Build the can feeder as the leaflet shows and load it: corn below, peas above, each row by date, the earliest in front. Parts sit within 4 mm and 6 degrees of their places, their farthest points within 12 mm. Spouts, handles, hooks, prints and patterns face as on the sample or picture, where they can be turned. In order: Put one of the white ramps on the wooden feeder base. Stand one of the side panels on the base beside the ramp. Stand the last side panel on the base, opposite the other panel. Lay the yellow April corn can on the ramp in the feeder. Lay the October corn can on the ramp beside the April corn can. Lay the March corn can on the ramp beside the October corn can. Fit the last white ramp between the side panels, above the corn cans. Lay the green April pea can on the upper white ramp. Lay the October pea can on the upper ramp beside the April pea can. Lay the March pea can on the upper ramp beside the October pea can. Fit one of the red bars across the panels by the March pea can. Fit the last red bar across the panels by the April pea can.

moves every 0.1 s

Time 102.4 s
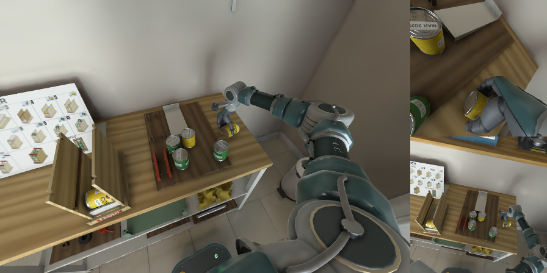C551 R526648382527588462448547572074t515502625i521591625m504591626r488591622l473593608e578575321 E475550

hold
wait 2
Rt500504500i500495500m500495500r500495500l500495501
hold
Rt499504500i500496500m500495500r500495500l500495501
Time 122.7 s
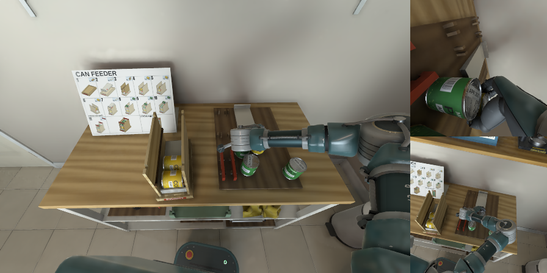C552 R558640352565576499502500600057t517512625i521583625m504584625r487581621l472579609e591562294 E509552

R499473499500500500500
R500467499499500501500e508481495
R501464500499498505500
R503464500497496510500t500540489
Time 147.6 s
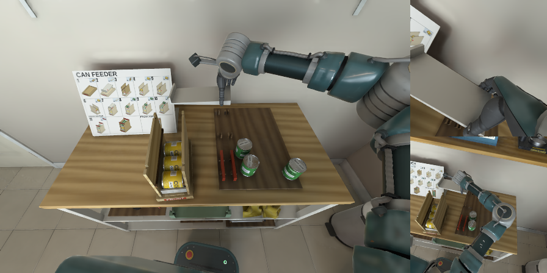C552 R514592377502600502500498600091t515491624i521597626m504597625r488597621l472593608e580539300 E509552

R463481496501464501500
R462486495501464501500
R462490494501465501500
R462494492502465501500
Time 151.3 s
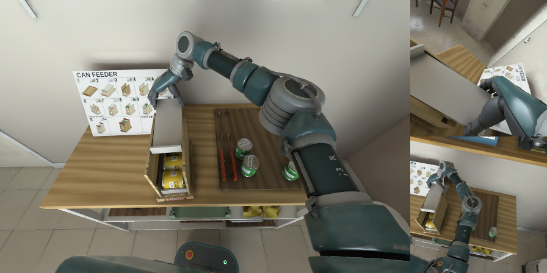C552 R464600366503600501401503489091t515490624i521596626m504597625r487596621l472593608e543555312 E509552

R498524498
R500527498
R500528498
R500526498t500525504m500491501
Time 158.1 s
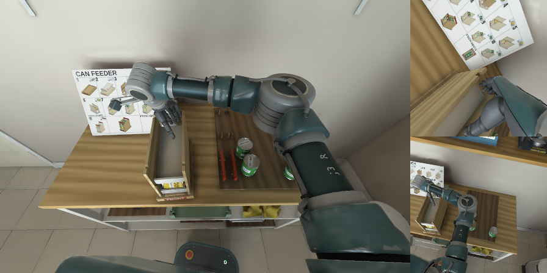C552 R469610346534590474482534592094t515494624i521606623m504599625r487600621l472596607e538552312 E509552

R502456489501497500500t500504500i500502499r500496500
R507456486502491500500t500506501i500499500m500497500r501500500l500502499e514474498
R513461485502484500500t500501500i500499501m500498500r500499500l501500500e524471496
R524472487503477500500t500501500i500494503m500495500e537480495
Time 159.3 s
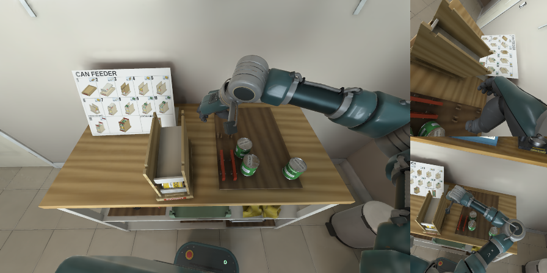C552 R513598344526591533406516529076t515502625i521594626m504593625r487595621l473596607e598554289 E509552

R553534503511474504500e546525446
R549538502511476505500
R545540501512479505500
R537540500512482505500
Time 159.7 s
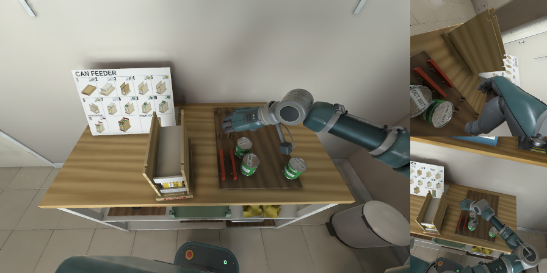C552 R533613346503585553400507495080t515499624i521594625m504594625r487595621l473596607e614565267 E509552

R529538499511485505500
R519529500509490503500
R511519500507494502500
R503510499503496501500
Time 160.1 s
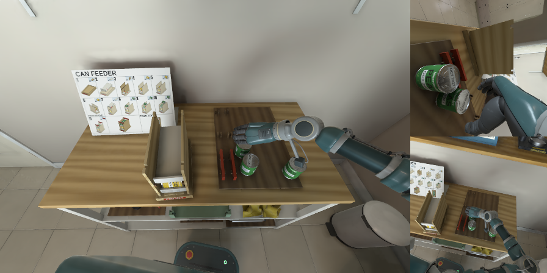C552 R542626346489577563402502480080t515499624i521594625m504594625r487595621l473596607e617572257 E509552

hold
hold
hold
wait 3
R498499500
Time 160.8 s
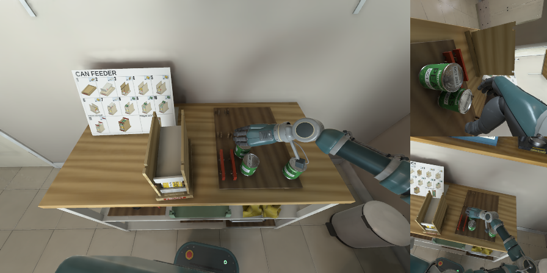C552 R542627346487577563402502479080t515499624i521594625m504594625r487595621l473596607e617573257 E509552

hold
hold
hold
R498504498
R497509498
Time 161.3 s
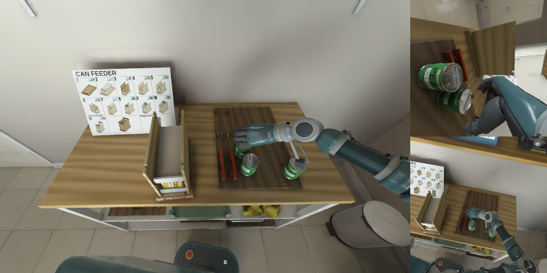C552 R542627346488577563402502479080t515499624i521594625m504594625r487595621l473596607e616573257 E509552

R496517498500500501500
R496524498
R497526498e497508501
R498524499
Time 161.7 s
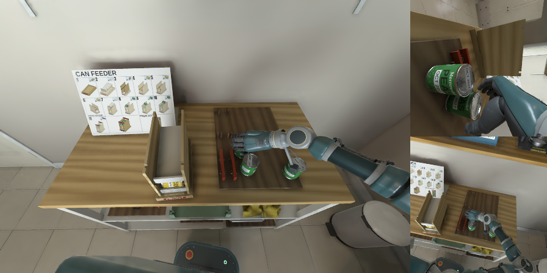C552 R541635346487577563402500479080t515499624i521594625m504594625r487595621l473596607e615577258 E509552

R499517499
R499510498500501500500
R499503499
R499501499
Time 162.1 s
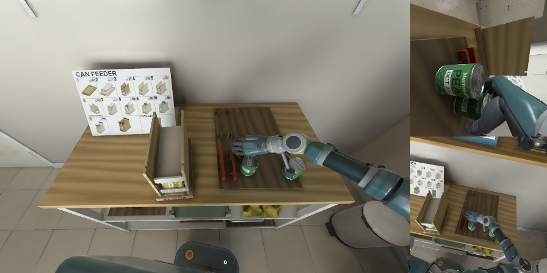C552 R541642346487577563402500479080t515499624i521594625m504594625r487595621l473596607e614579258 E509552

hold
hold
Rt500506500i500494500m500495500r500494500l500496502
hold
Rt500506500i500494500m500495500r500494500l500496502
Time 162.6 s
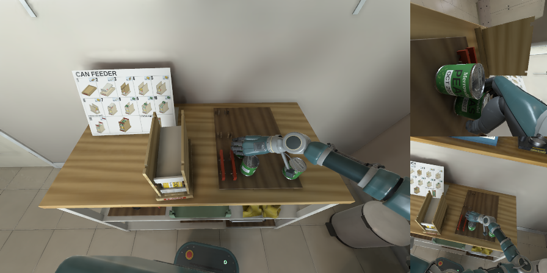C552 R541642346487577563402500479070t515504624i521589625m504590625r487590621l473592608e614579258 E509552

Rt500505500i500494500m500495500r500494500l500497501
Rt500505500i500494500m500495500r500494500l500496501
Rt500505500i500494500m500495500r500495500l499496500
Rt500505500i500499500m500495500r500495500l499498500
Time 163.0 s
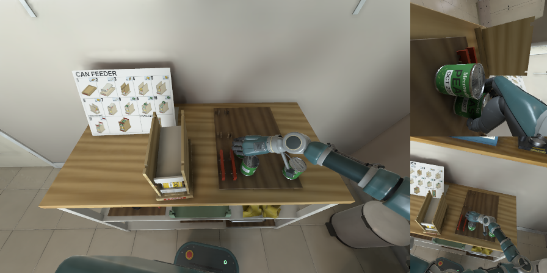C552 R541642346487577563402500479061t515508624i521584625m504584626r487583621l473584611e614579258 E509552

Rt499500500m500495500r500495500l499501499
Rt500508500i500496500m500498499r500496500l499499498
Rt501523498i500487500m500495499l499498498
Rt503538493i500481498m500492498r500496500
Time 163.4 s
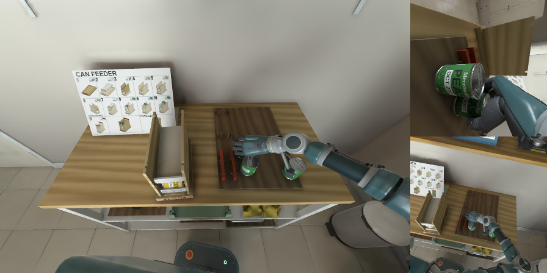C552 R541642346487577563402500479059t515509624i521583625m504583625r487580621l473581610e614579258 E509552

Rt503540491i499479497m500489498r501495500
R499498499t503540490i499478496m500487498r501494499l500499500
R498496498i499477496l500498500
R498490499t502539490
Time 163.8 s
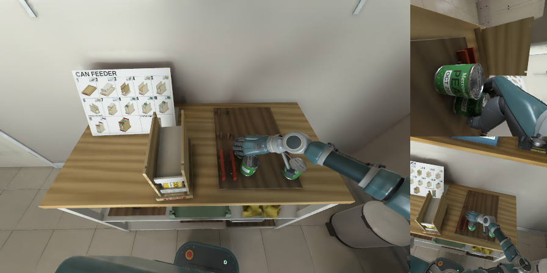C552 R541642345487577563402500480057t517511625i521583626m504583625r487580621l472580609e615579258 E509552

R498482499
R499473499
R499465499499501500500
R500463501495504501500
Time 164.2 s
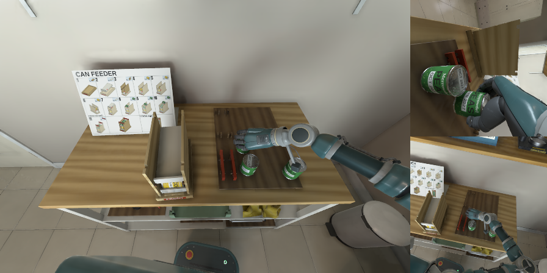C552 R541631345487577562402500480057t517511625i521583626m504583625r487579621l472579609e616575257 E509552

R501465504490508502500
R503471507484513503500e499481512
R507478510479518504500t500539489
R511486513475521505500
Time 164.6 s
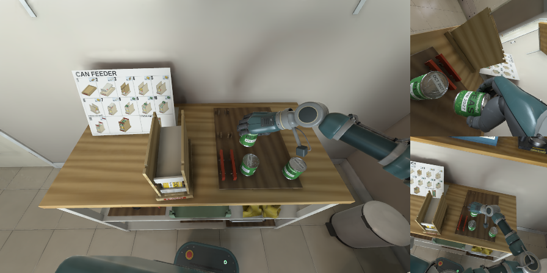C552 R544619348495591541400493503057t517511625i521583626m504583625r487579621l472579609e616568262 E509552

R515493514473522507500
R518499514473523509500
R520505514474524510500
R522509514476524512500
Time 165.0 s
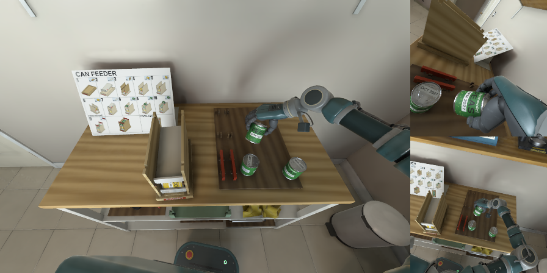C552 R551620353492599509407489536057t516511624i521583626m504583625r487580621l472579609e613567268 E509552

R522513513478524514500t499539490
R523517511479524516500e495511505
R522520509480524518500e495514504
R521522508482524520500e495519500
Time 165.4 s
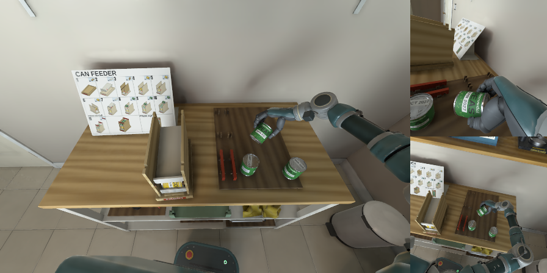C552 R561628358463591482433487573057t514511624i521582625m504583626r487580621l472579609e610571270 E509552

R519524507485524522500
R516525504487522522500
R512523502490519520500
R508518501493515516500e493528493
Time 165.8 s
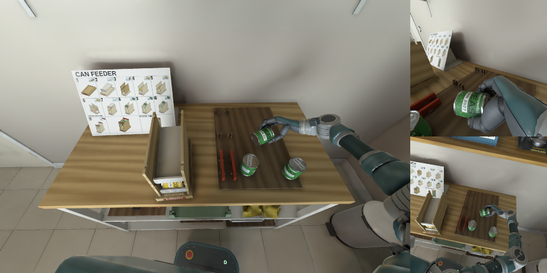C552 R566636360434573483461486591057t514511624i521582625m504583626r487580621l472579609e608582268 E509552

R504512500495510511500e492525494
R501507498497506506500e495516496
Rt503539490
hold
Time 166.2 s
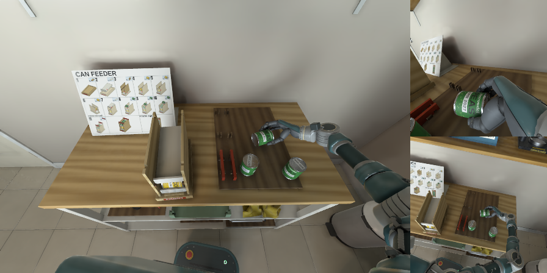C552 R567640360425564487472487595057t514511624i521582625m504583626r487580621l472579609e607589266 E509552

hold
hold
R499502500500500501500
R499506500500500503500
R499510500499500503500e489514506
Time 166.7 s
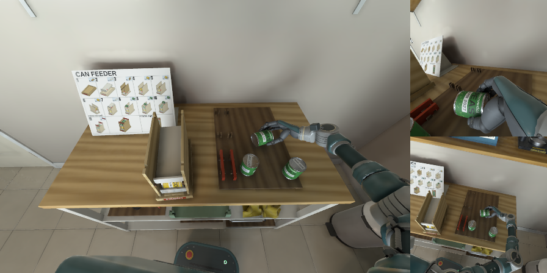C552 R567641360423563487472486595057t514511624i521582625m504583626r487580621l472579609e605590267 E509552

R499511500499500503500
R499509500
R499504500
R499501499
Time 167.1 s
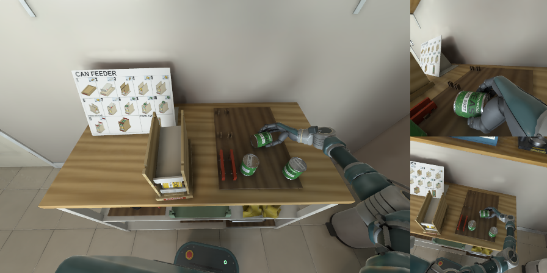C552 R567645361422561486473486595057t514511624i521582625m504583626r487580621l472579609e602594268 E509552

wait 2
Rt501520497i500489499m501494499r500497500
Rt499500500i500499500m500499500r500499500
Rt500499500i500501500m500501500r500501500l500501500
Rt500499500i500502500m500502500r500502500l500502500
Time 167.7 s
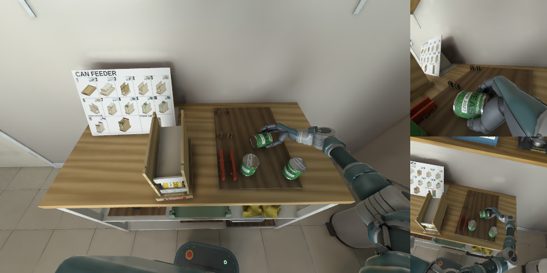C552 R567645361422561486473486595061t514508624i521583626m504584626r487581621l472579609e602594268 E509552

Ri500503500m500503500r500503500l500503500
R498498499t500499500i500503500m500503500r500503500l500504500
R497498499499500496500t501492500i500508500m500508500r500508500l501509500
R496498500497500490500r500508500l501509500
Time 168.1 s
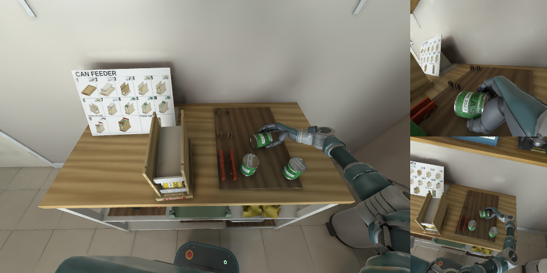C552 R567645361423562486472487595068t514506624i521588626m504589626r487585621l472585609e603593268 E509552

R493497500494500482500t501496500i500504500m500503500
R489496500492500475500i500499500m500499500l500503499
R487497499491499471500t500501500i500499500l499503499
R486497499490497469500t500501500
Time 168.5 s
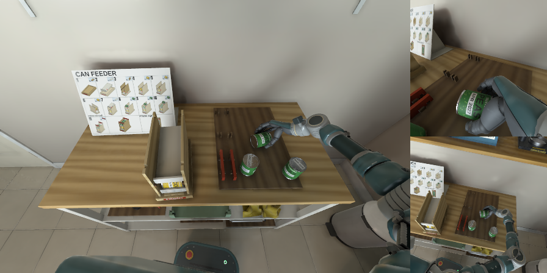C552 R564645361447582477471508595075t515502624i521591626m504591626r487591621l473592608e607582270 E509552

R486498500490495469500
R486498501490494469500e484471533
R486499500490493471500e478475535
R487499500491492473500e475481532
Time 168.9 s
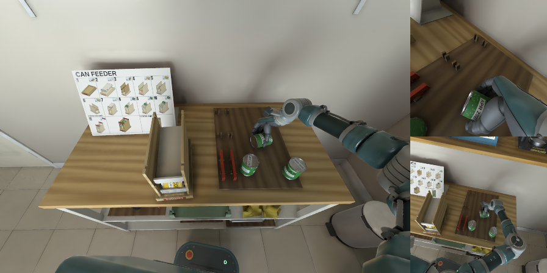C552 R561645360490592462473534590074t515502624i521591626m504591626r487591621l472593608e602570282 E509552

R491500499493493479500e478487525
R494499499496495487500
R497499498498497494500
hold
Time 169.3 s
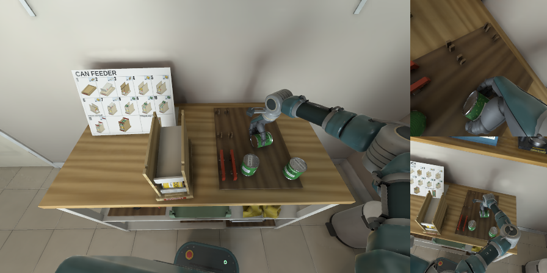C552 R560645360513588455475547585074t515502624i521591626m504591626r487591621l472593608e596565290 E509552

hold
hold
Rt500503500i500498500m500497500r500497500l500497501
Rt500505500i500496500m500495500r500495500l500495501
Rt500505500i500496500r500495500l500496501
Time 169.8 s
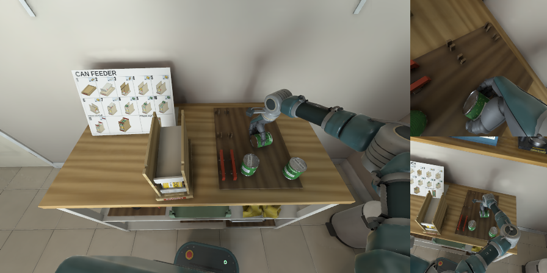C552 R560645360513588455475547585071t515503624i521590626m504589626r487590621l472591609e595565290 E509552

Rt500505500i500496500m500495500r500495500l500494500
Rt500505500i500496500m500495500r500495500l500495500
Rt500505500i500496500m500495500r500495500l500495500
Rt499500500i500496500m500500499r500495500l500495500
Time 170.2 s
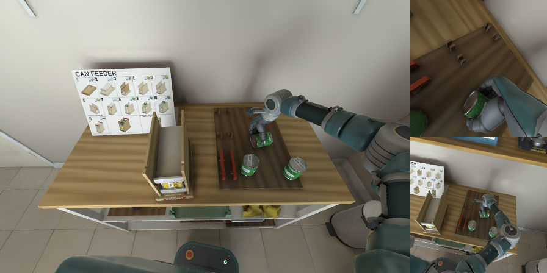C552 R560645360513588455474547585061t515508624i521584626m504584626r487583621l473583609e595565290 E509552

Rt500501500i500501500m500499499r501500500l500498500
Rt500516499i500494500m500496499r501499500
Rt502531496i500487499m500492499r500497500
Rt503541491i499479497m500488498r500495500
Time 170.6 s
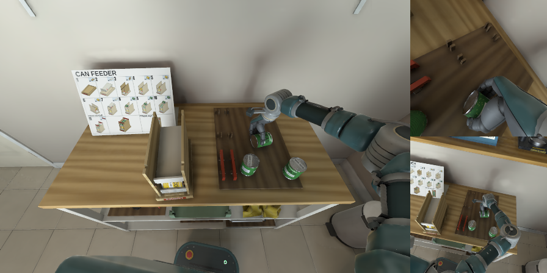C552 R560645360513588455475547585058t516510624i521584626m504584625r488583622l473581609e595565290 E509552

R499495500t502539491
R499490499t502539490i500478497m501486498r500494499l500498500
R496479498
R491470496500501499500i500477496
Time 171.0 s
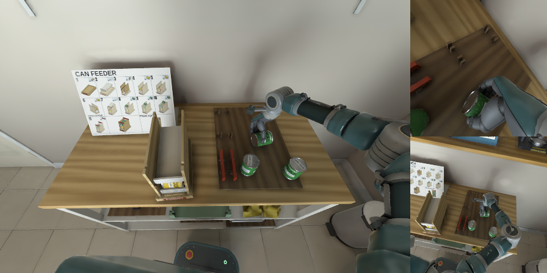C552 R559641359513588455474547585057t516511625i521584626m504583625r487583622l473579609e596564289 E509552

R483461494500502499500
R474455492500503499500e500478501
R465454489500504499500e497476504
R457456485500503499500e492477507
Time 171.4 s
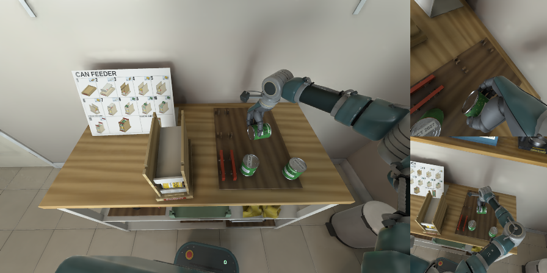C552 R550624356512589455479547586057t516511625i521583625m504583625r487582621l473579609e596555290 E509552

R452460483500503499500e488480510
R450462483500503499500e484481512
R449464482500503499500e482480512
R448465481500503499500t500539490r501494500e477480514
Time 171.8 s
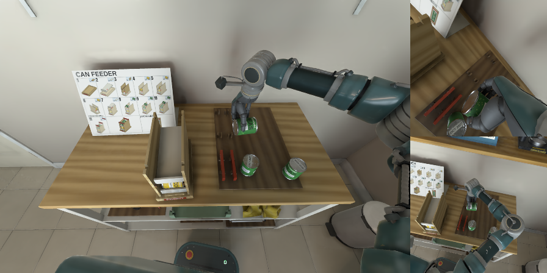C552 R529608349512589455484546587057t516511625i521583625m504583625r487582621l473579609e591546294 E509552

R448465480e475480514
R448467479500502499500e472481514
R447468479500503500500e469482514
R446471478e466481513
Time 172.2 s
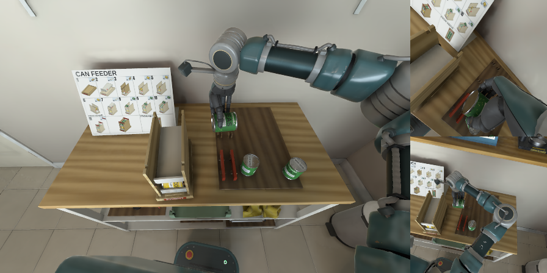C552 R507593341511589455487546588057t516511625i521583625m504583626r488582622l473579609e579537300 E509552

R445474477499502500500
R444479476499502500500
R443486476499502500500
R444493476499502501500
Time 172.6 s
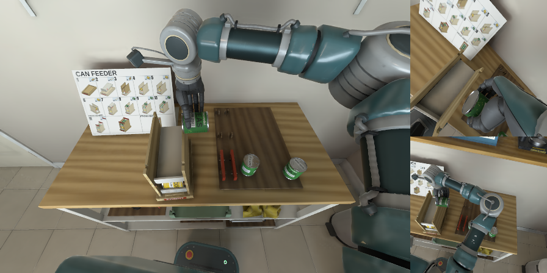C552 R487585332510589455490546588057t516511625i521583625m504583626r488582622l473579609e562531305 E509552

R449501478499502502500
R457506481499502502500e468499505
R470507487500502502500e477500503
R482505491500502502500
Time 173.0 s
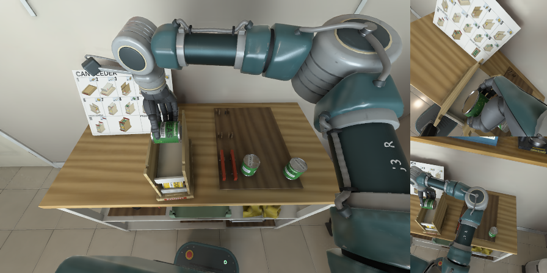C552 R467586324507588453491547588057t516511625i521583625m504583626r488582622l473579609e548530308 E509552

R492503495
hold
R500499499
hold
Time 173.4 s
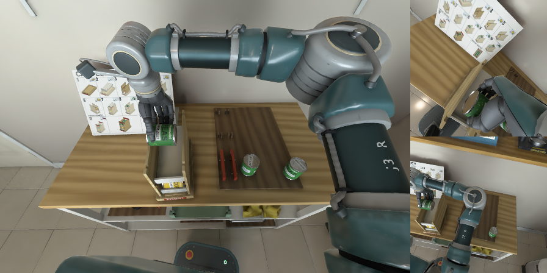C552 R464587322505588453492547588057t516511625i521583625m504583626r488582622l473579609e547531308 E509552

hold
hold
hold
R501500499
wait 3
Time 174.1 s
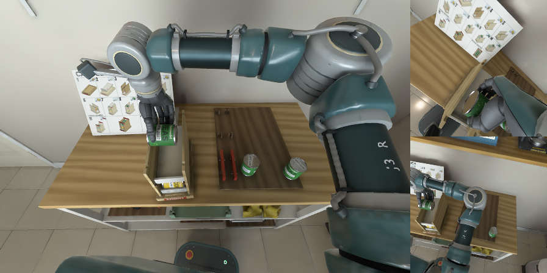C552 R464587322505588453492547588057t516511625i521583625m504583626r488582622l473579609e547531308 E509552

R499503499500498498500
R499509498500497497500
R498519497501497497500
R498528496501497498500e497519505
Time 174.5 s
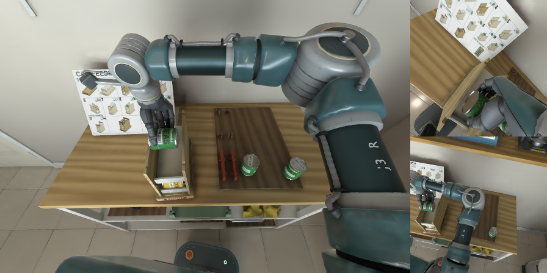C552 R464593322509588454490547588057t516511625i521583625m504583626r488582622l473579609e546532309 E509552

R500535496e499531507
R501536497500499499500e500538507
R501531498e500536505
R499525497
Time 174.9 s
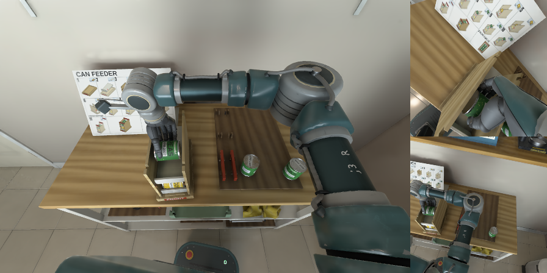C552 R464608321511588454489547587057t516511625i521583625m504583626r488582622l473579609e546547311 E509552

R499518497
R499512497e501515502
R500508498e501517501
R500505499e501513500
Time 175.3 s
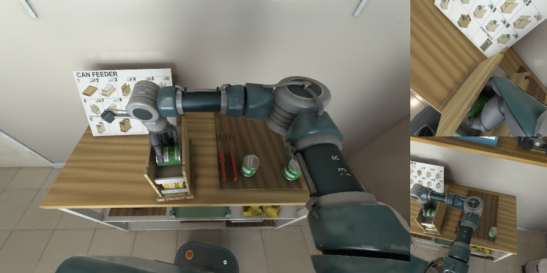C552 R464613320511588454489547588057t516511625i521583625m504583626r488582622l473579609e546554312 E509552

hold
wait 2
R500501499t500531494i500484498m500490498r500496499
Rt500511500i500495500m500497500r500499500
Rt500499500i500501500m500501500r500501500l500501500
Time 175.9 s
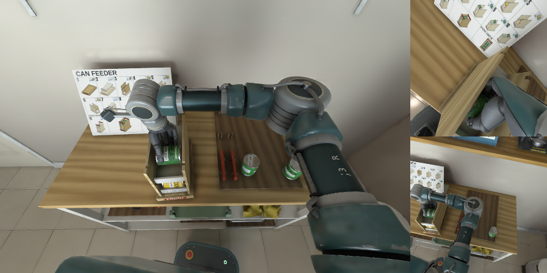C552 R464613321511588454489547588058t516510625i521583625m504583626r487582622l473579609e546555312 E509552

Rt500499500i500502500r500502500l500502500
Rt500499500i500502500m500502500r500502500l500503500
Rt500499500i500502500m500503500r500503500l500503500
Rt500495499i500505500m500506500r500506500l500507500
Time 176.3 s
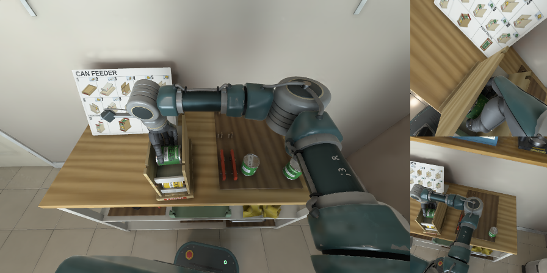C552 R464613320511588454489547588065t516506625i521586625m504586626r487585622l473582609e546555312 E509552

Rt499493499i500506500m500506500r500506500l501507500
Rt499496500i500504500m500503500
Rt499500500i499500500r500501500
Rt500503500l499503499
